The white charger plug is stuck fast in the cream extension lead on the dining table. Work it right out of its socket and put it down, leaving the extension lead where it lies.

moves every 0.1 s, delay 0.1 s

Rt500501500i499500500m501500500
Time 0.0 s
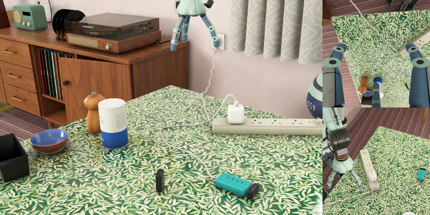C522 R520571559501600500521500402142t500418647i571541647m429541647e602482567

R504502495500499500500t500512500i490494500m510494500
R509506486
R517511476500497501500t500511499i491495499m509495499
R523516467500496501500t500507499i491495499m509495499
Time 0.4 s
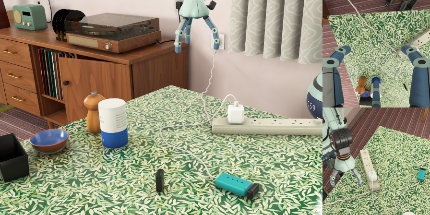C522 R522572555500600500522500402126t500429647i561535647m439535647e603482566

R526518461500495501500t500506500i490495500m510495500
R526520460500495501500t500505500i490494500m510494500
R526521461500495501500t500506500i489494500m511494500
R527522462499495500500t500507500i496497500m504497500
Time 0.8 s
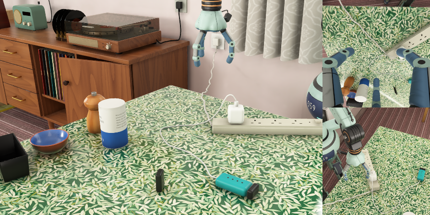C522 R534581538498600501529502404105t500436647i551530647m449530647e609479563

R526524463499495500500t500508500i496497500m504497500
R525526464500495500500t500508500i497498500m503498500
R522527467500496501500t500498500i498499500m502499500
R519528472499496501500t500507500i484491498m516491498
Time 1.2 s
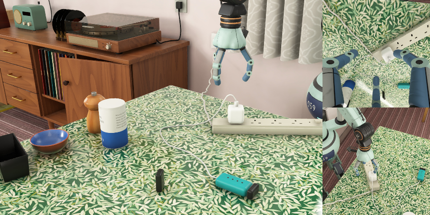C522 R545591523497600501536502407090t500446646i545526647m455526647e610479558

R514524480499497500500t500503500i499499500m501499500
R509519487500498500500
R505512493500498500500t500501500
Ri503502500m497502500
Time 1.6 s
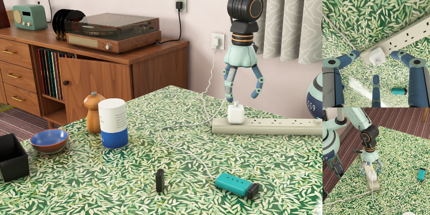C522 R551601515497600501540502408083t500449647i542524647m458524647e608481553

hold
hold
R499501500
R499508500
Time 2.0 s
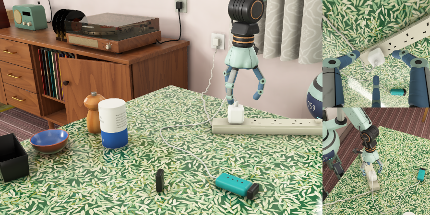C522 R551601515497600501541502409085t500449647i544525646m456525646e607482553

R499517499
R499526499
R499532499
R499527499
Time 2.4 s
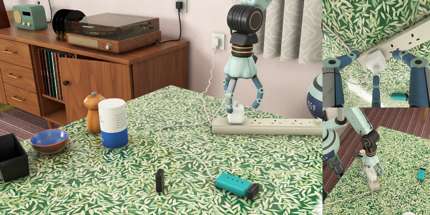C522 R551610515497600501541502409085t500449647i544525646m456525646e604485550

R499517500
R500508500
hold
hold
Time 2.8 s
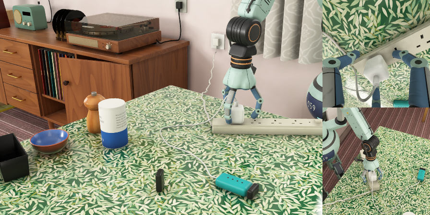C522 R551617515497600501541502409085t500449647i544525646m456525646e599488548

hold
R500501500
R500503500
R500504500
R500504500
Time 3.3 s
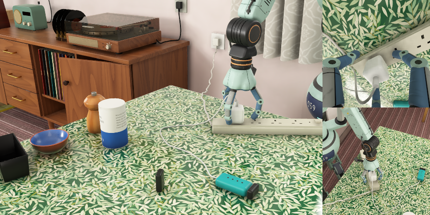C522 R551617515497600501541502409085t500449647i544525646m456525646e599489548

R500505500
R500505500
R500500500
hold
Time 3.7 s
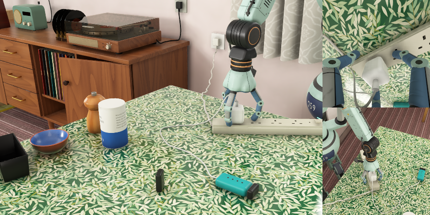C522 R551619515498600500541501409085t500449647i543525646m456525646e598490547

hold
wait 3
Rt500506500i495497500m505497500
Rt500512500i489494500m511494500
Rt500512500
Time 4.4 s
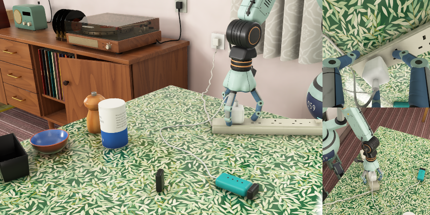C522 R551618515497600501541502409084t500450647i543525646m457525646e599489547

Rt500512500i490494500m510494500
Rt500512500i490494500m510494500
Rt500512500i490494500m499501500
Rt500512500i490494500m497502500
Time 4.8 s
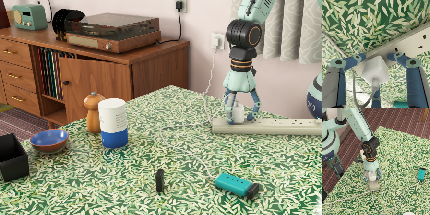C522 R551618514497600500541502409055t500465647i531518646m468518647e599489547

Rt500501500i499499500m502499500
Rt500512495i486492494m521488493
R500500500t500524487i471483482m537478481
R500500500500500501500t500533480i462478471m543475471
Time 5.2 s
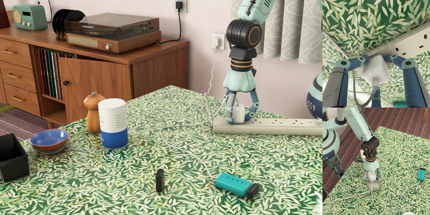C522 R551618515497600501541502409044t500472647i524514646m470517647e599489547

R500502501500500504500i464479472
R501504500501500507500t500531482i465480474
R501504500502500508500
R501504500502500508500i467480476
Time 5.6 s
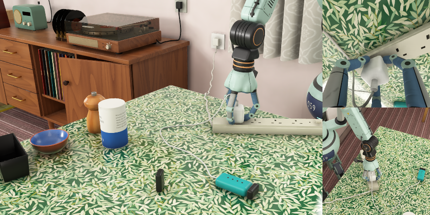C522 R551619515491600501541504409039t500475645i521512644m472517646e600489547

R501504501502500509500
R501503500501500510500i468481479m542475471
R501503500501500510500i470481481
R501503500501500509500i471482483
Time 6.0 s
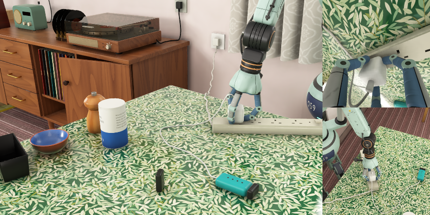C522 R551619515479598502540510409038t500474645i520511641m471516646e602487547

R501503500501500508500
R500503500501500508500t500531482i473484486m543476470
Ri471483482
hold
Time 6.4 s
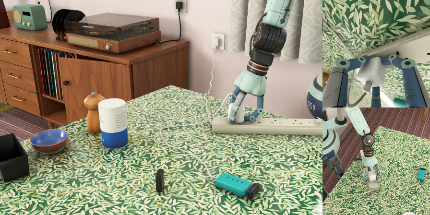C522 R552619514469595503539515409037t500474645i518510640m470516646e604486546

hold
R498493500501500500500
R497482497501500499500
R496476487500500497500t500530483i468482478
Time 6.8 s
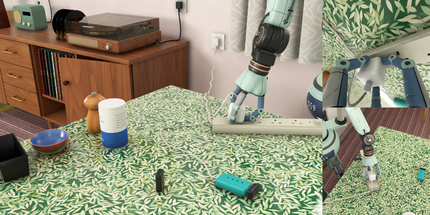C522 R552618514468595503539516409038t500475645i519510642m471517646e605485546

R496477475499500494500
R495486465499500493500i466483476m540473471
R495498460499500492500
R495511462498500492500
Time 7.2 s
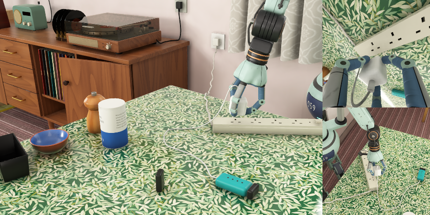C522 R550609505475597503539513409038t500475645i520510642m472518646e607485545

R495520469498500493500
R497527482
R499530492
R500525498
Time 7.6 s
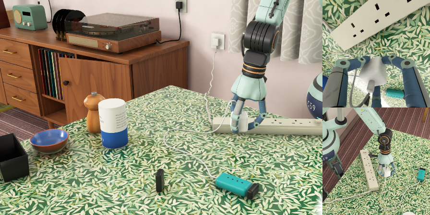C522 R549617492485599502540508409038t500475645i520510642m472517646e600493536

R500517500500500500500
R500509500i466483475m540473471
hold
hold
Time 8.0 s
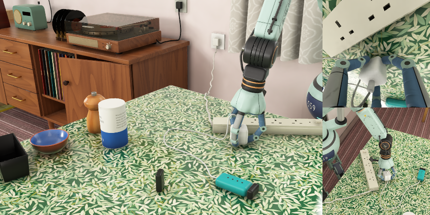C522 R549625491485599502540508409038t500475645i520510642m472517646e597498533

hold
R500501500
R500503500
R500504500
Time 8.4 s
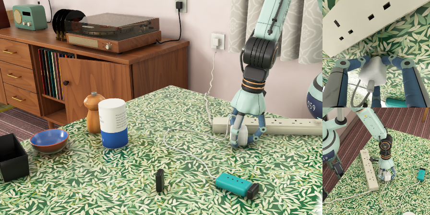C522 R549626491484599502540508409038t500475645i519511642m471517646e597498533

R500504501
R500504501
R500500500
hold
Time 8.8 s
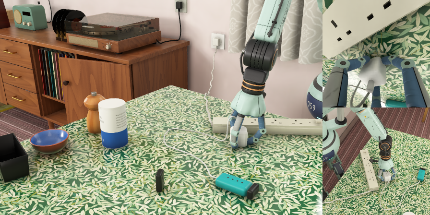C522 R549627491484599502540508409037t500475645i519511642m471517646e596499533

Rt500529484i466483474
hold
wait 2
R500499500500500498500t500525487i470485479m536476478
R500498500499500497500t500511496i486493493m517489494
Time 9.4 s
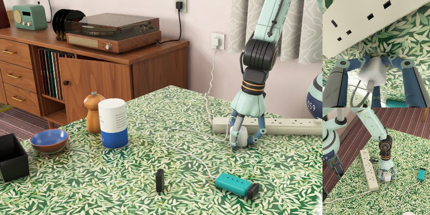C522 R549627491484599502540508409038t500474645i519511642m471516646e596499533

R499497501499500496500t500499500i500500501m500501500
R499495501499500495500t500498500i502501500m498502500
R499491500499500495500t500496499i504502500m497502499
R499485499499500495500t500484500i515509502m489506499
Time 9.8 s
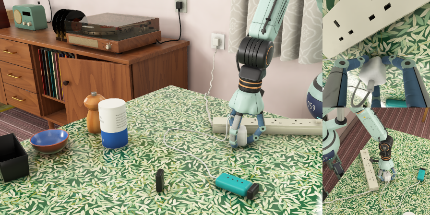C522 R549626491490600501541505409042t500472646i520512643m468518647e596499534

R500476500500500495500t500470501i529517503m478513499
R500469500500500495500t500474501i526515503m483511500
R500464500t500485501m490506500
R500462501i507504500
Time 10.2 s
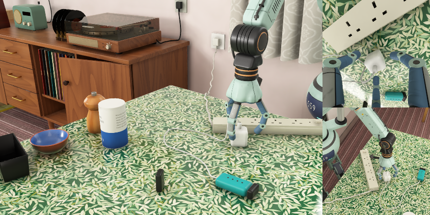C522 R549616491497600500541501409090t500446647i543525646m452528647e597495537

R500464500t500499500
R500470500
R500478500
R500486500
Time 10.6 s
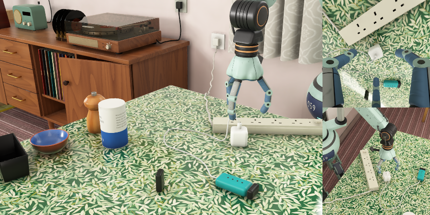C522 R549601491498600500541501409099t500442647i549529646m450529647e602489541

R500493500
hold
hold
hold
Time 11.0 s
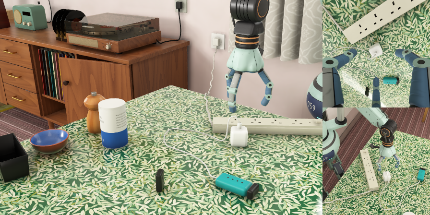C522 R549597491498600500541501409099t500442646i550529646m450529647e604488542

hold
hold
hold
hold
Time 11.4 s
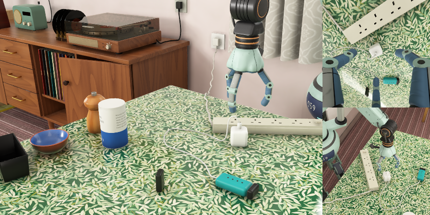C522 R549597491498600500541501409099t500442646i550529646m450529647e604488542

hold
hold
hold
hold
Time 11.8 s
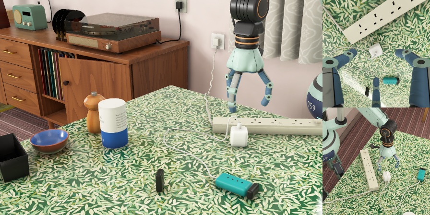C522 R549597491498600500541501409099t500442646i550529646m450529647e604488542

done
